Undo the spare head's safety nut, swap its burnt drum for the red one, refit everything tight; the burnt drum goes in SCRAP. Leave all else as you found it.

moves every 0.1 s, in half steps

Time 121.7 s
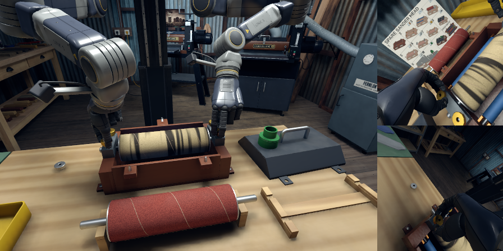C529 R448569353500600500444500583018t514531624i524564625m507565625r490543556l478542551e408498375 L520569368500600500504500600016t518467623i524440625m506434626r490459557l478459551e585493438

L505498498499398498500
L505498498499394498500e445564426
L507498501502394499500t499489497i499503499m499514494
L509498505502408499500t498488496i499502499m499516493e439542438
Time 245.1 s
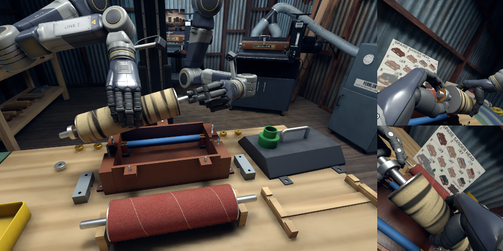C529 R464557364495600498529499404065t515508624i521588626m504589625r488589622l472585609e381519389 L502548374405521476485538591030t515476625i524432626m506432625r490460566l478461559e503562471

Lt502482494i499506497m500504497r500500497l501500498
Lt503471489i498512496m499510495
Rt501553483m502482497r500492500l501497500 Lt503473491r500500497l501500497
Lt503473491i498516496m499514496r500500497
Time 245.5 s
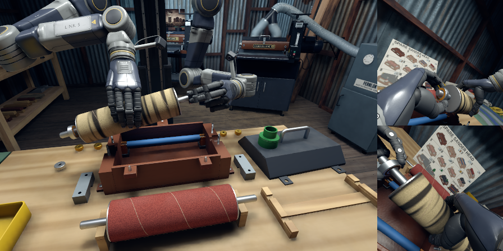C529 R464557364495600498528499404065t515508624i521588626m504589625r488589622l473585609e381519388 L502548374405521476486538591027t515473623i524431625m506431624r490460563l479460556e503562471

Lr500500497l500500498
Lr500500497l500500498
Rl500496501 Lt503472490r500500497l500500498
hold
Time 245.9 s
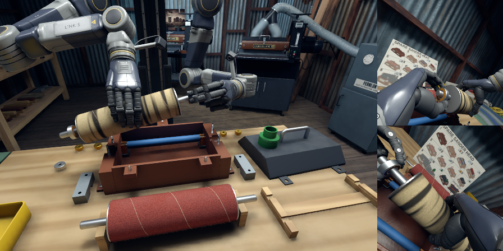C529 R464557364495600498528499404065t515508624i521588626m505589625r488589622l472585609e381519388 L502548374405521476486538591027t515473624i524432625m505432625r490460559l479460554e503562471

Lr500499497l500499498
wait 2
L502498504518496505500r500499499l500499499
L502498504537492510500
L502496504552488514500
